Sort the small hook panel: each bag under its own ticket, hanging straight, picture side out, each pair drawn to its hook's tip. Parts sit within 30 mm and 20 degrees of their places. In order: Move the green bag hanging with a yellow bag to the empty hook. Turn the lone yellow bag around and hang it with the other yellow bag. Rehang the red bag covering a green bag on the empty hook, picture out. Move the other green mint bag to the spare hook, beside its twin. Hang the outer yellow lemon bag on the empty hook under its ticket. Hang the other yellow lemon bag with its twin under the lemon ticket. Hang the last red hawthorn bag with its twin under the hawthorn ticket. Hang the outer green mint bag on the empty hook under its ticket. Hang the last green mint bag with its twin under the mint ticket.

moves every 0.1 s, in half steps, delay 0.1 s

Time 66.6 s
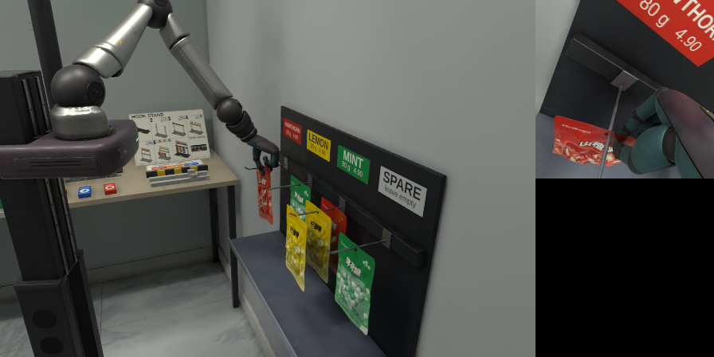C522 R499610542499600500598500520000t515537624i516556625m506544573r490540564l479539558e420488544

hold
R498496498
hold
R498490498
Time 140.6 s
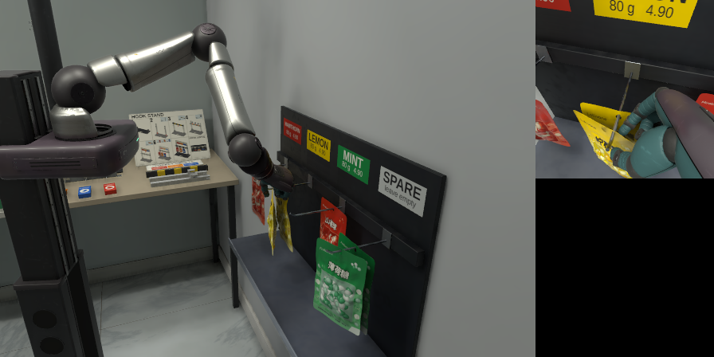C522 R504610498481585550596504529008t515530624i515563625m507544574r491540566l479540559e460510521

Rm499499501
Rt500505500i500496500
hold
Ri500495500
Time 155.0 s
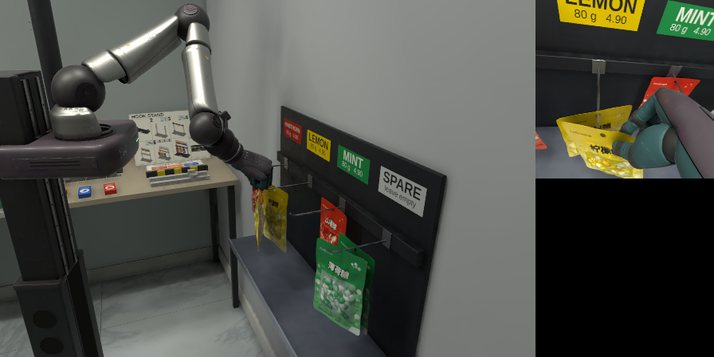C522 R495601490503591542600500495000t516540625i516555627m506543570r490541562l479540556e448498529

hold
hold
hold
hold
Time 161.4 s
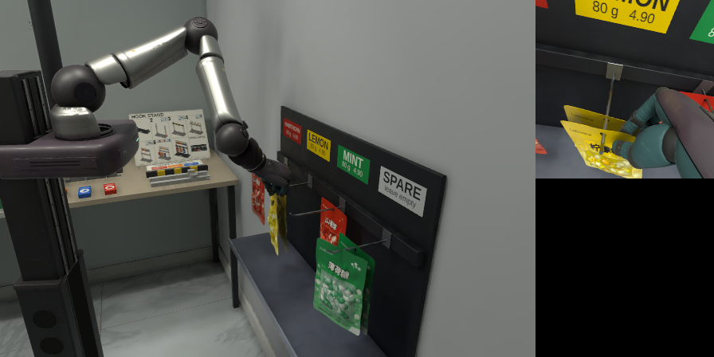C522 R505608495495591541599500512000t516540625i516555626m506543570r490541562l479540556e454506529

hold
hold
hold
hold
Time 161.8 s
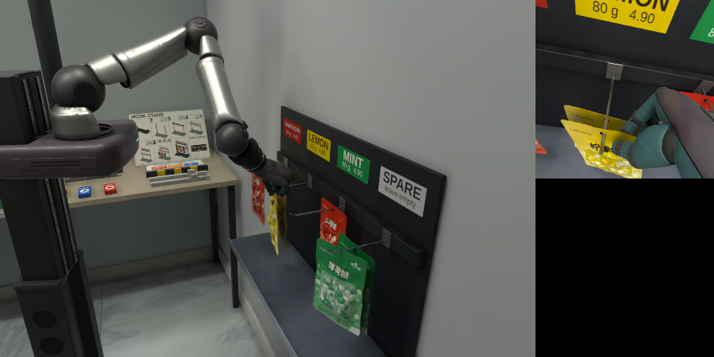C522 R505608495495591541599500512000t516540625i516555626m506543570r490541562l479540556e454506529

hold
hold
hold
hold
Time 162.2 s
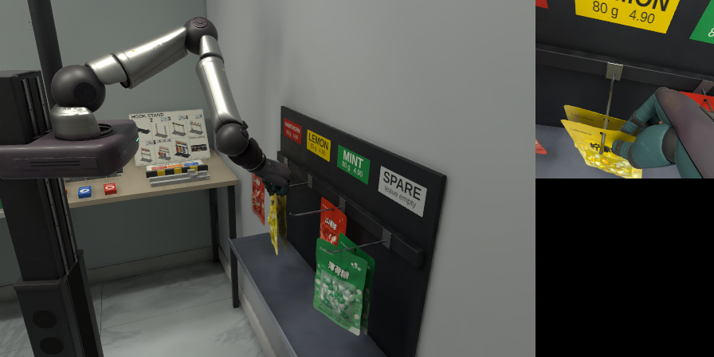C522 R505608495495591541599500512000t516540625i516555626m506543570r490541562l479540556e454506529

hold
hold
hold
hold
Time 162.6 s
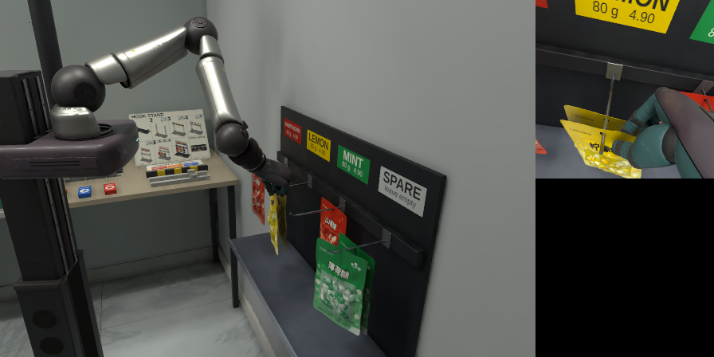C522 R505608495495591541599500512000t516540625i516555626m506543570r490541562l479540556e454506529

hold
hold
hold
hold
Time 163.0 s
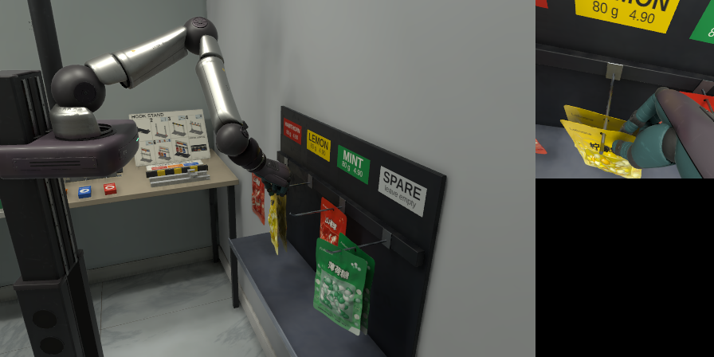C522 R505608495495591541599500512000t516540625i516555626m506543570r490541562l479540556e454506529

hold
hold
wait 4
R498500498498498498500
R496500498492498498500
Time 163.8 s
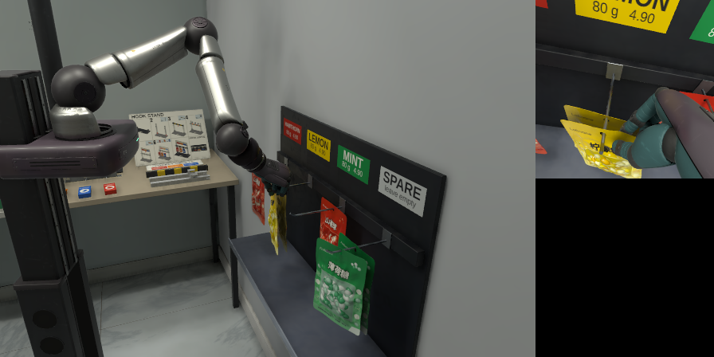C522 R505608495495591541599500512000t516540625i516555626m506543570r490541562l479540556e454506529

R496500498486494496500
R496500500482494496500
R496500500478492494500
R496500500476492494500
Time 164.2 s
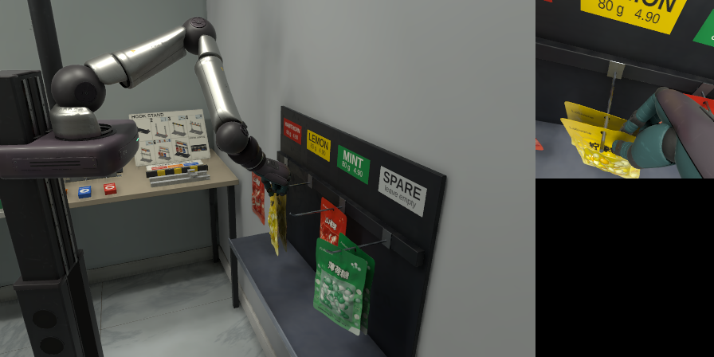C522 R505608495496594534599499515000t516540625i516555626m506543570r490541562l479540556e451506532

R496500500476490494500e469510536
R496500500476490494500
R496502500476490494500
R496502500476492494500
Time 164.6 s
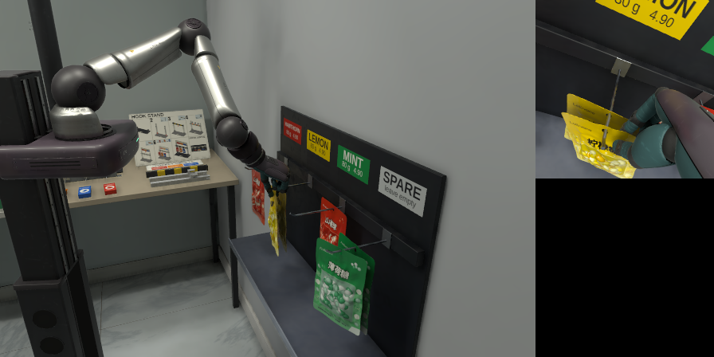C522 R505609495497598521598499520000t516540625i516554626m506543570r490541562l479540556e446507538

R496502500478492494500
R496500502478492496500
R496502502478492496500
R496500502480492496500
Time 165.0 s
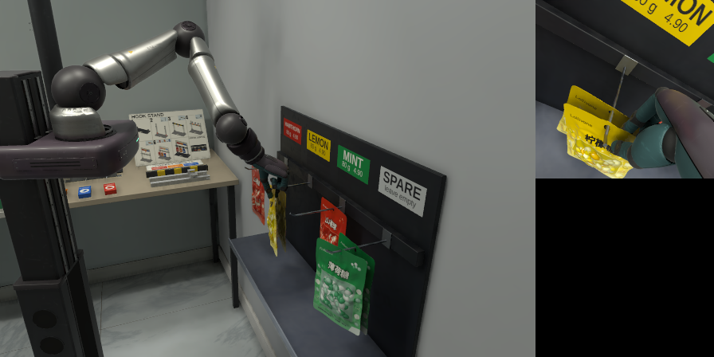C522 R505609495499600509597499525000t516538625i517554626m506543570r490541562l479540556e441509542

R496500500486494496500t499504498i500497499m500500501r500500501
R496498498t499499499i499502499m500500503r500500502l500500502
Rt499495499i499505499m500500504r500499503
Ri499506499r500500502
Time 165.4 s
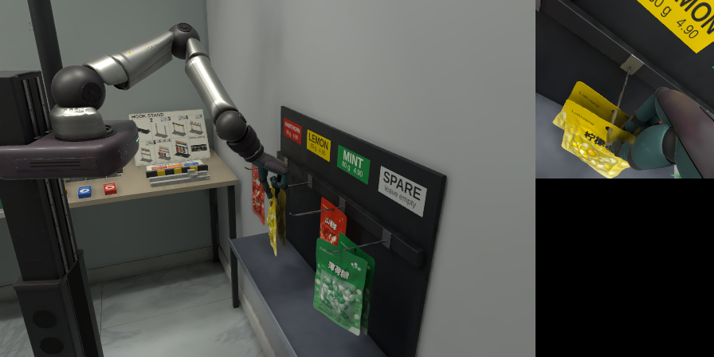C522 R504610495500600501596499528000t516538625i516554626m506543571r490541563l479540557e438510544

R498496498t500496500r500500502l500500501e496506506
Re496504506
R498496498l500499501
R498494498500500500500
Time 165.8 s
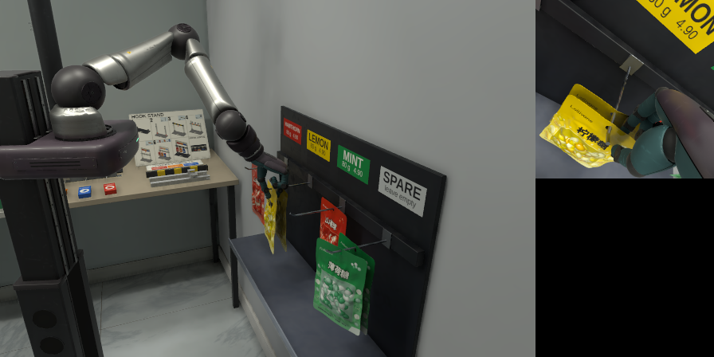C522 R504609495500600501596499528003t515534624i516560625m506543574r490541566l479540559e438510545

R498486496
R498474496t500497500i500504500
R496456496502498496500
R494446496504498490500
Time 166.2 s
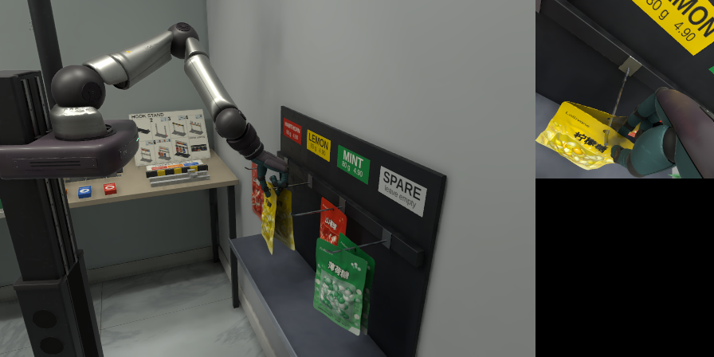C522 R504608495500600501596499528004t515533624i516560625m506543574r490541566l479539560e438509545

R490446496506494480500e484478500
R488454494510490472500e492496504
R488464492512490468500
R488470492510490470500
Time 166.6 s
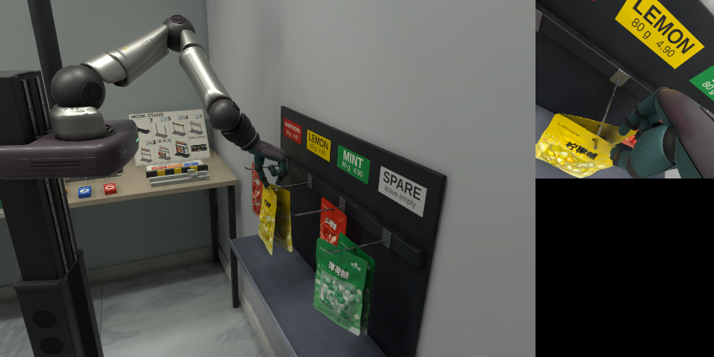C522 R504599495511599504594488531008t515531624i516563625m506543574r490541566l479539560e435505545

R490478492508492476500
R492484494506494482500
hold
hold
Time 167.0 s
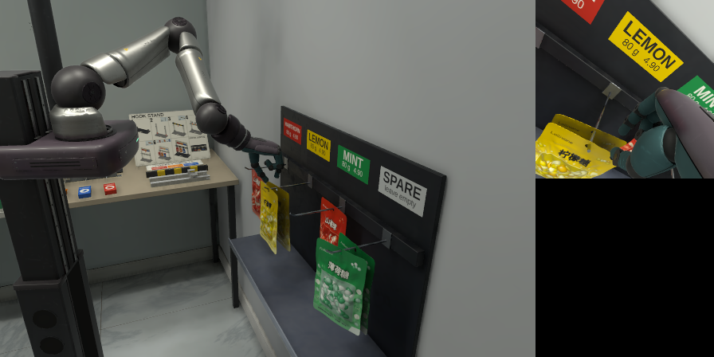C522 R503595495523597509591475534008t515531624i516563625m506543574r490541566l479539560e436506545

hold
hold
hold
hold
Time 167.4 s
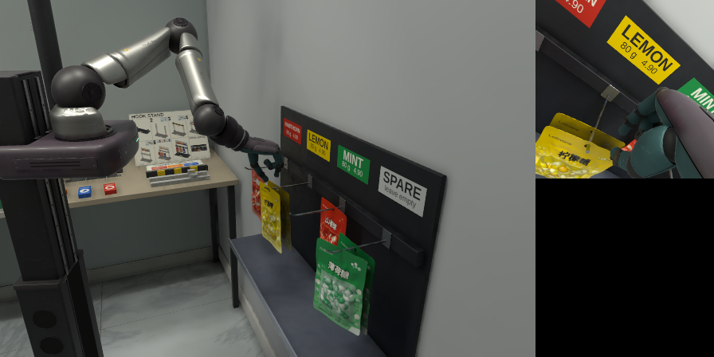C522 R503595495525596510590473534008t515531624i516563625m506543574r490541566l479539560e437506544

hold
hold
hold
hold
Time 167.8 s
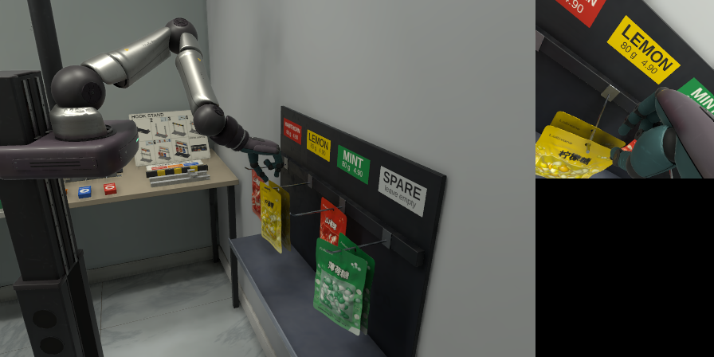C522 R503595495525596510590473534008t515531624i516563625m506543574r490541566l479539560e437506544

hold
hold
hold
hold
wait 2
